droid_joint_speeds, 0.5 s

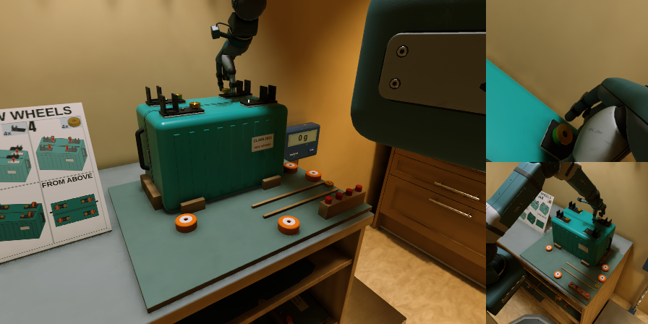R joints 15 52 85 7 -1, 706 -160 271, -3 -1 -100, 97 -25 -3, 43, tips 15 7 125, 15 86 126, 6 44 74. Torso joints 853. Base. Camera 57 334 399, 69 -60 -41, -65 -76 1

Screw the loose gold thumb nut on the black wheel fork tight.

[0.05, -0.13, 0.27, -0.13, 0.03, 0.54, 0.000, 0.000, 0.000, 0.000, 0.000, 0.000, 0.000, 0.000, 0.000, 0.000, 0.000, 0.000, 0.000]
